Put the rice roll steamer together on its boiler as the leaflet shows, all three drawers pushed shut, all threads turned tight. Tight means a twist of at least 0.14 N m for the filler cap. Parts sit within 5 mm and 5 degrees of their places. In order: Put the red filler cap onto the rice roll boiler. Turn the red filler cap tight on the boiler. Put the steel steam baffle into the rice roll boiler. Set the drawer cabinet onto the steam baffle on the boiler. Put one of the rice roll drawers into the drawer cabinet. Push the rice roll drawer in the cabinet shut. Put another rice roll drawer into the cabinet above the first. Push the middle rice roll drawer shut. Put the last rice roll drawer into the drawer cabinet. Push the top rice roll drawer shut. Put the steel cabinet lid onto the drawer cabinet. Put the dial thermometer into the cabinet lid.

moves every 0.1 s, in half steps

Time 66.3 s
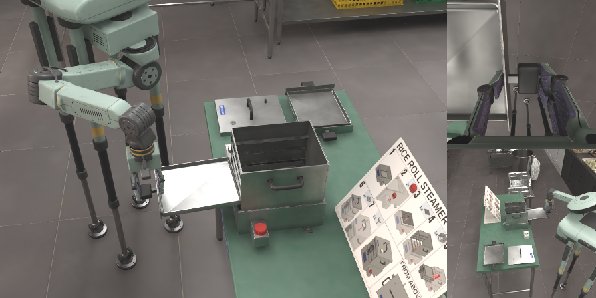C541 R445748494501600500402501480051e371695546

R510500500
R510498500
R510498500499502498500
R507498500
hold
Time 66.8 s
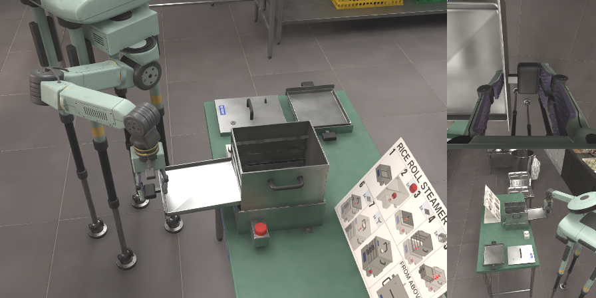C541 R447748494501600500402501480051e372695545

hold
hold
R510498508500506497500
R520498518500508497500
R529500524499510498500
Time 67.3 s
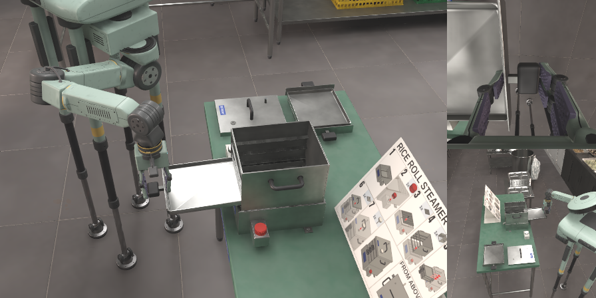C541 R450748496501600499401501484051e373694545

R538500527500510500500
R556500522502506499500
R575502516
R582502513
R584500512
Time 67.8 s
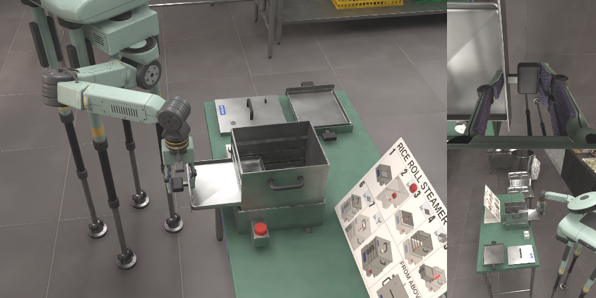C541 R468749501500600500401500488051e383692538

R587500513
R584502512
R573502510
R559500508
R538498505
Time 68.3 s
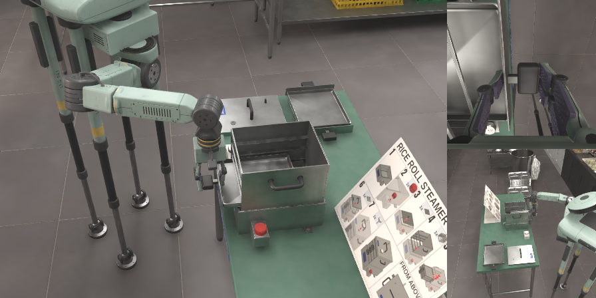C541 R488750504500600500401500487051e401691531

R521500502500500500510
R510500500
hold
hold
R498498501
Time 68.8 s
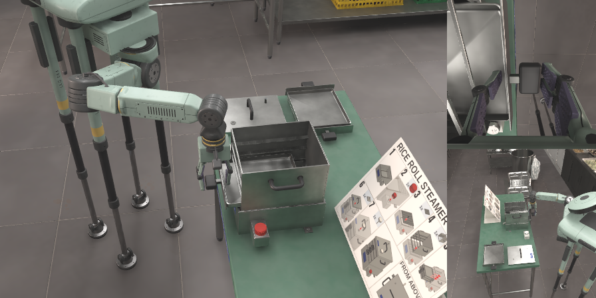C541 R490750504500600500401500488061e404691530

R498484501
R500470500e501494502
R497460500e499504498
R490456500e493512497
R468474496e473510504
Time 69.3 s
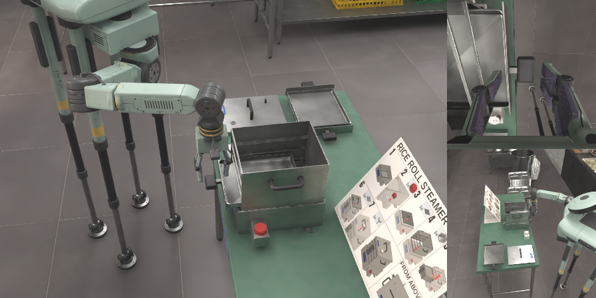C541 R488741504500600500401500487061e403691530

R444494490e452508511
R423502488
R413506490
R425514491
R451524493500500500500
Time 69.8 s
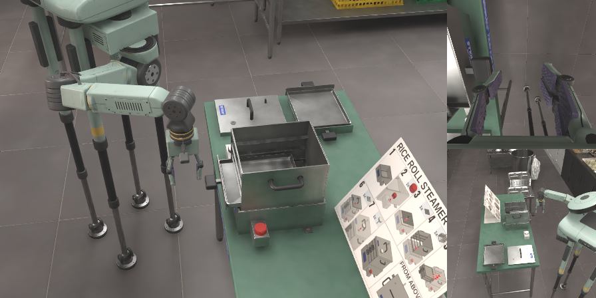C541 R468743501501600499401500488061e387694535

R483536497
R509540503
R531530505
R545512505
R551502506
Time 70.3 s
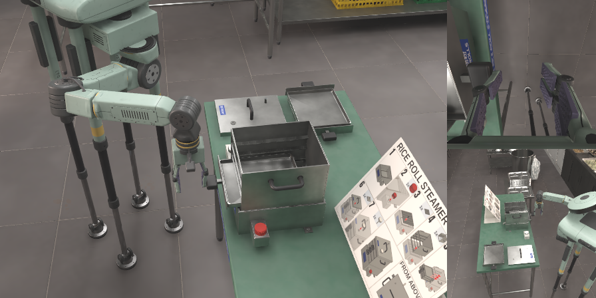C541 R474750502500600500401500488061e388697533

R548500506
R536500506
R524500503
R516500501
R508500501
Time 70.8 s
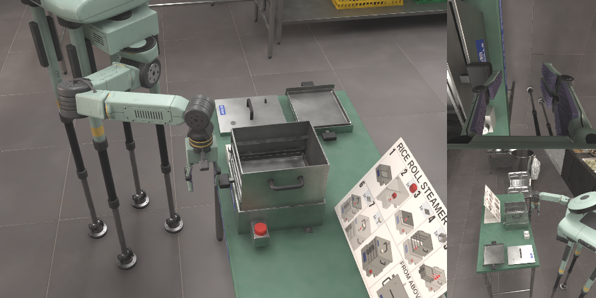C541 R482750503500600500401500488061e396696530

hold
R503500500
hold
hold
R487494499
R476488500500498500500
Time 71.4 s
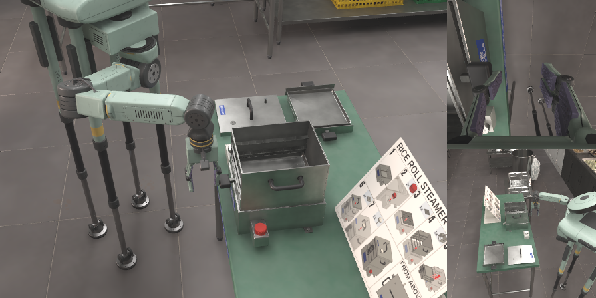C541 R481749503500600500401500488061e395696531

R474480515500494500500
R479476536500486500508
R493470563500476500500
R507468588500470500500
R522472599501468502500
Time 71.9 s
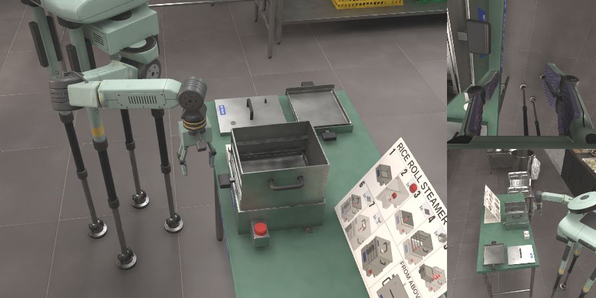C541 R478742517501600499404500471069e390692534

R535478603501468502500
R547488599503470500500
R555496596503470500500e555494481
R561500594502472499500e567494480
R566504591502474499500e578490482
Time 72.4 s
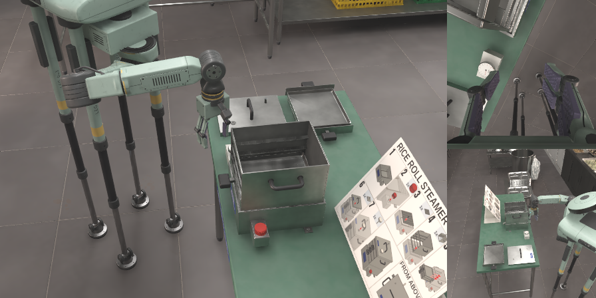C541 R489739541500600499415500447069e402688531

R569508589503476500500e593508477
R569512586500476500500e604526474
R571512587500476500500e606516485
R568512587502476499500
R568512587502476499500
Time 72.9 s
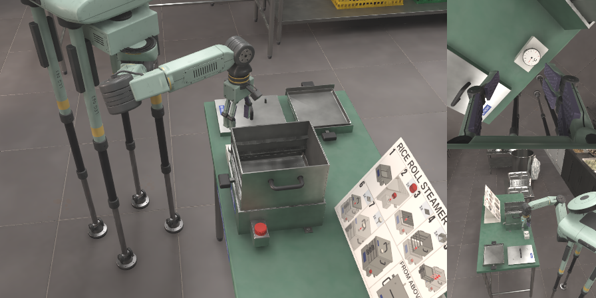C541 R510742568500600499432499427069e430690527

R567512585502476499500
R569512589502476499500
R568512587502476499500
R568512587499476498500e610526528
R567514585499476498500e611540533
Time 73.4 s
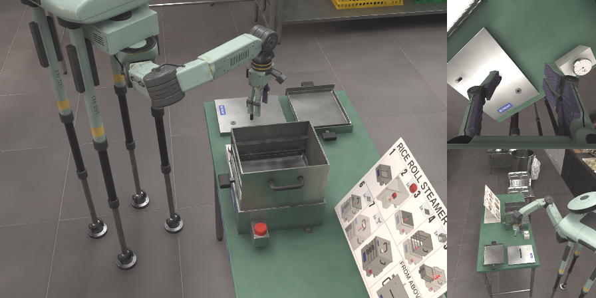C541 R529745592500600499450499413069e460690534

R569516589502476499500e604530545
R568514587502476499500e594516554
R567512585500476497500e587512562
R569514589500474497500
R568516584499476498500
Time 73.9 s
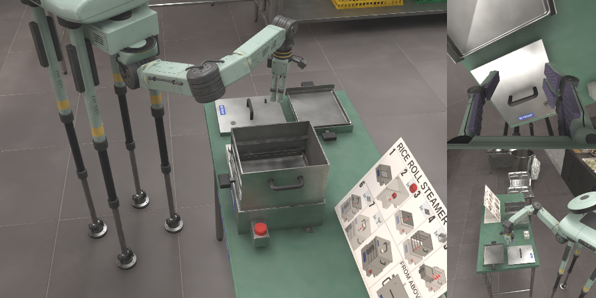C541 R548749616500600500472500404069e487696550

R568514584502476499500
R569514586502476499500
R568514584500476497500
R568514584500476497500
R569514581500478497500e546508597
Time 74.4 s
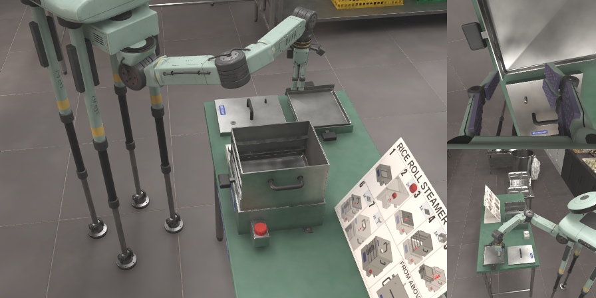C541 R565753638499600500493500400069e506700575

R566516581500478497500
R563516576500478497500
R545516554500484497500
R528514529500492497500
R514508510500496497500
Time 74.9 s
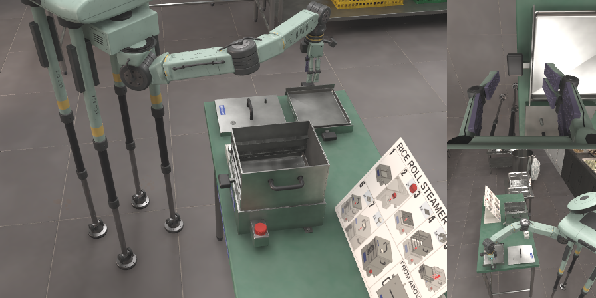C541 R580758657499600500512500401069e513704597

hold
R502500499
hold
R500502500
R499510498
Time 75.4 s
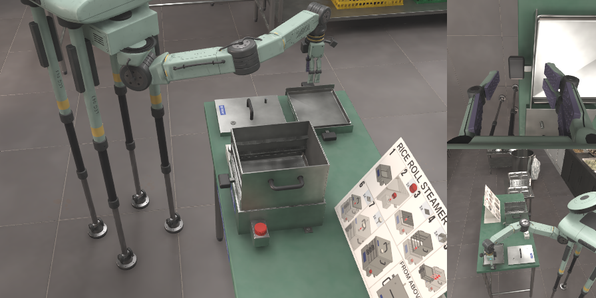C541 R581758657500600500512500401069e514704598

R497522500
R497538500
R497548500
R499544498
R500534500
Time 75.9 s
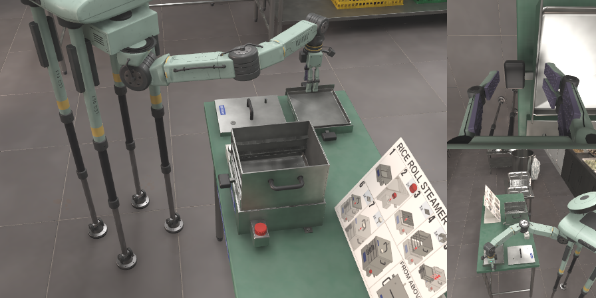C541 R580769657500600500512500401069e514709596

R500522500
R498514501
R500508500
hold
R500500500
R500500500500500500460
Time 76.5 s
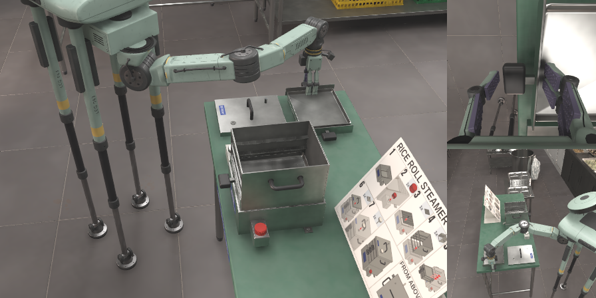C541 R580772657500600500512500401069e514710595

R500500500500500500460
R500500500500500500460
R500500500500500500460
R500500500500500500460
R500500500500500500490
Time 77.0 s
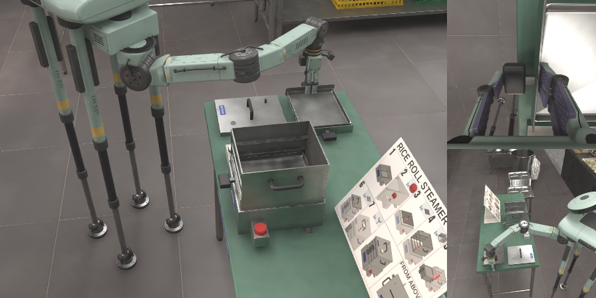C541 R580772657500600500512500401051e514710595

R500500500500500500490
R500500500500500500490
hold
hold
R500484500
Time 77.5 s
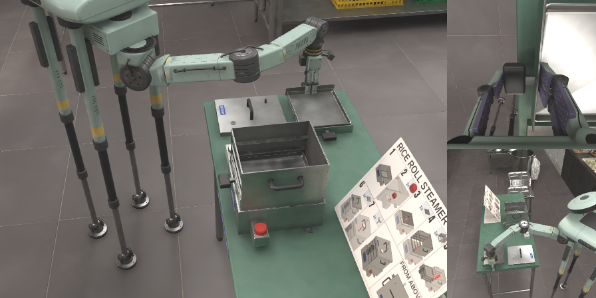C541 R580772657500600500512500401051e514710595

R500470500
R498456497
R491450494
R470448482497504500500
R446454464497510500500
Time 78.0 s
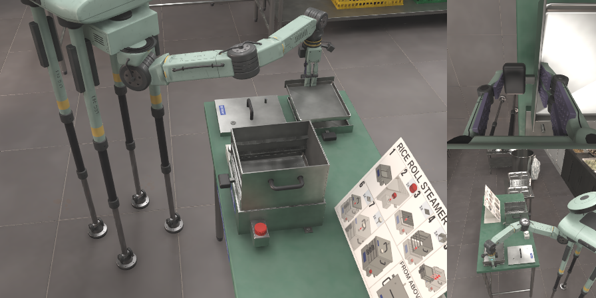C541 R577761655500600500511500401051e513705592

R426458449498512501500
R415462445498514501500
R408464442498516501500
R406468441497516502500
R407472443498516504500
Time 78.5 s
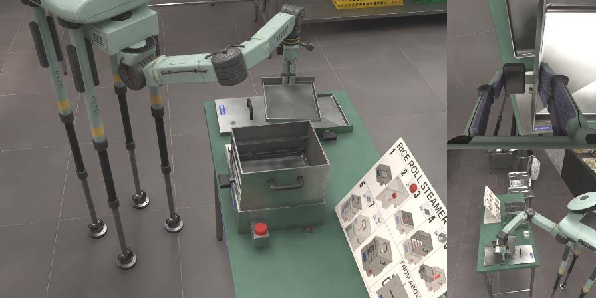C541 R554751641501600500497500400051e500695568

R407472443498518504500
R406470441498518501500
R405470444498518501500
R402472444498518504500e435500435
R407474443498516504500e441522436
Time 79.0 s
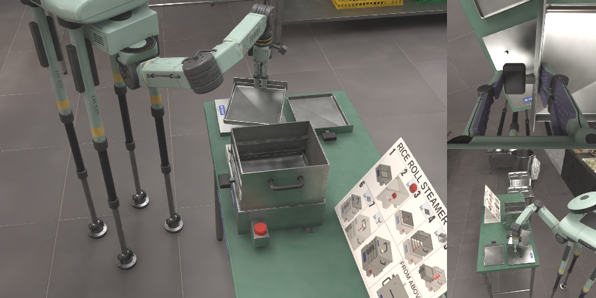C541 R528743626501600501479501402051e481690548

R407474440498514504500e431514439
R409474439497512502500e421502446
R411474435497508502500e407498447
R412476432e394496449
R414478428498496504500e393508455
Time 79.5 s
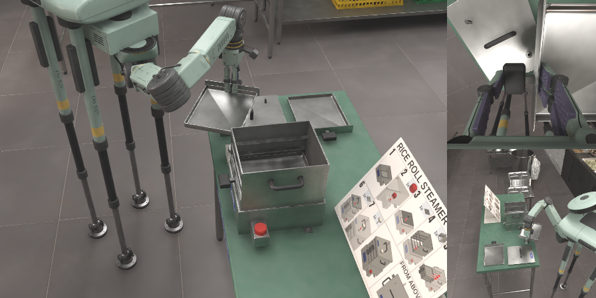C541 R503737609502600500470501405051e457692532

R417478423498492504500e390522457
R422480420498486504500e372508470
R423482417498480504500e357504480
R426484418497478502500e353504495
R426486415498474501500e344504511
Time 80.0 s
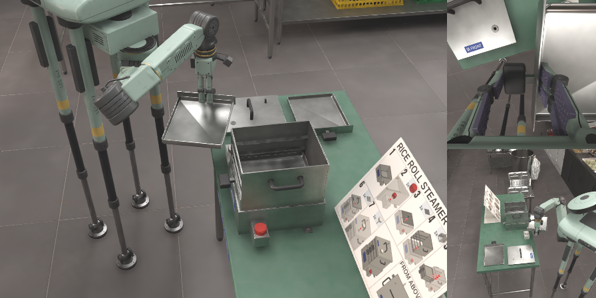C541 R484732589501600500483501402051e420696525

R428488414498470504500e348506523
R427490412497466502500e357510539
R428494411497464502500e365512548
R431496414497464502500e380510555
R428500411497462502500e388510563
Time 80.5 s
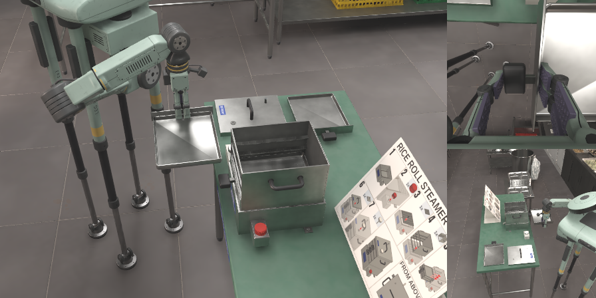C541 R462730563500600501518501402051e382701536

R427504409497460500500e399514568
R429506408496456501500e415510567
R433506408496452501500e430502564
R437508405496448501500e443496559
R441510402496444501500e458486551
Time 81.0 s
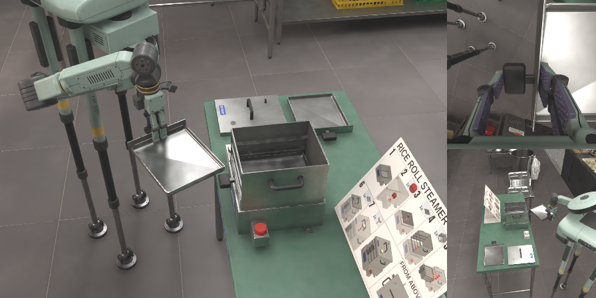C541 R443733539500600501559501419051e360705553

R450512401496436501500e475480537
R460514396494430499500e488474525
R471514396496428498500e501458516
R483512402496428498500e514462500
R496510413494432499500e522488480
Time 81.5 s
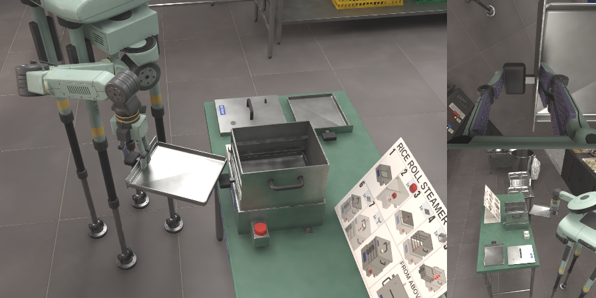C541 R433737512500600502596501474051e359697557

R507508427494442499500e526486477
R517506451496460498500e523484481
R526500477496480498500
R527498493498492497500
R523500501
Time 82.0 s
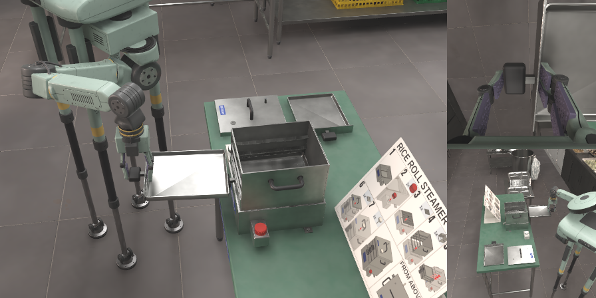C541 R437738501499600500600501506051e365694551

R513500501
hold
hold
R500498500500500497500
hold
R504498502500500497500
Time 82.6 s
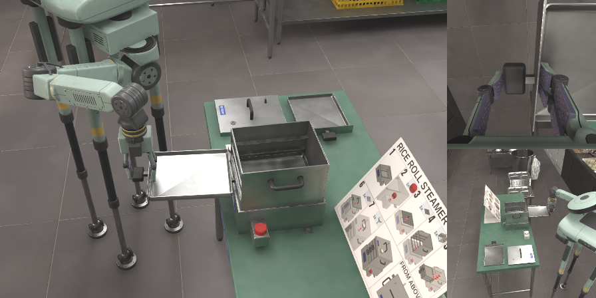C541 R439738501500600500600500506051e366695551

R507498503
R508496501
R507496500500500497500
R507498500
R508498501
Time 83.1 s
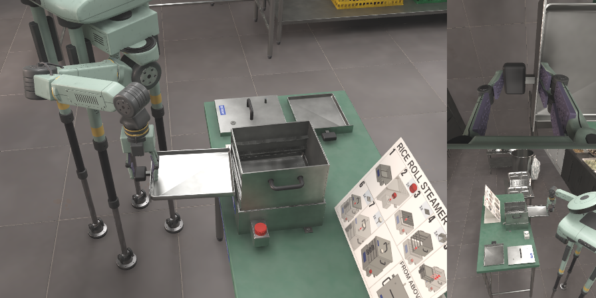C541 R441738501500600500600500506051e367694550

R507498503
R507498503
R507498503
R506498505
R507498507
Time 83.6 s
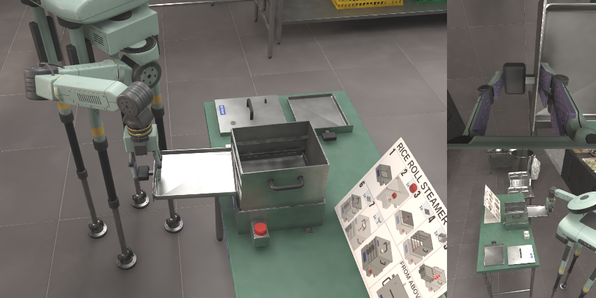C541 R443738502500600500600500506051e367694549

R507498507
R508498504
R509498503
R511498502500498497500
R510498500
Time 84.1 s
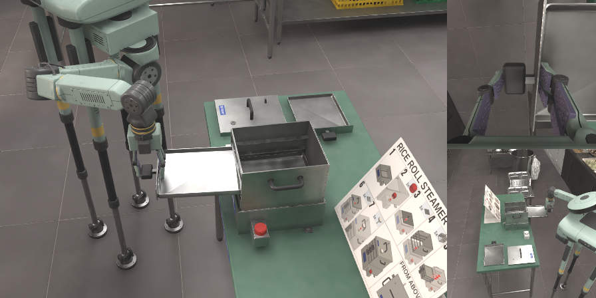C541 R445738503500600500600500506051e369694548

R506498501
hold
hold
hold
R511500495500496497500
R524500488500492497500
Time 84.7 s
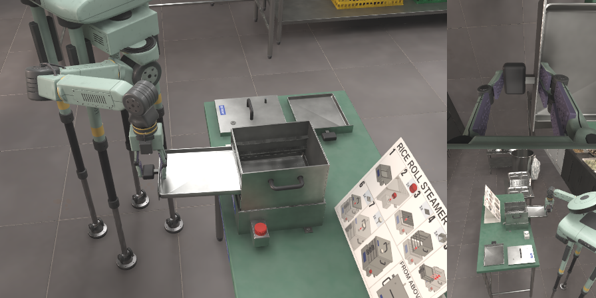C541 R447738502501600500600499506051e370694547

R534500486499490498500
R544500486499490498500
R561500494
R576500503499496498500
R582502509
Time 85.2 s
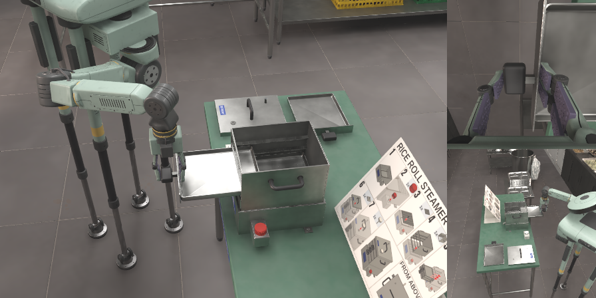C541 R461739500500600500599500513051e381693539

R586502511
R587500513
R584500512
R576500511
R559500508
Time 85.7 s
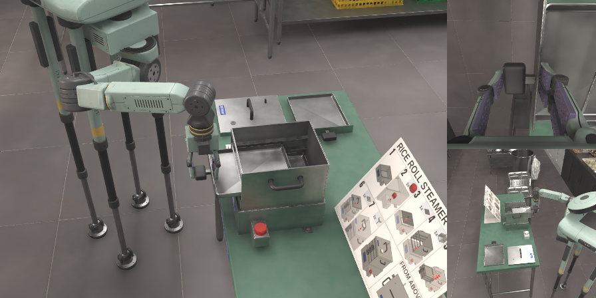C541 R484739503500600500599500513051e399691531

R538500505
R521500502500500500511
R508500501
R503500500
hold
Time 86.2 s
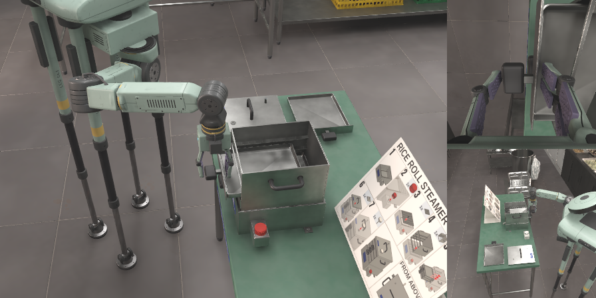C541 R490740504499600500599501513062e405691529

R500498500
R500486500
R498470501
R496458501e500476510
R489456498
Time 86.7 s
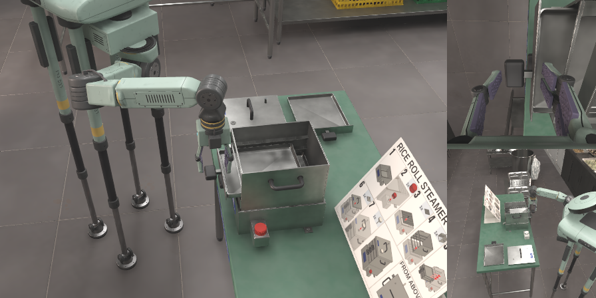C541 R490734504500600500599500513062e405688531

R468474496
R444494493
R422502489
R413506487
R427514490
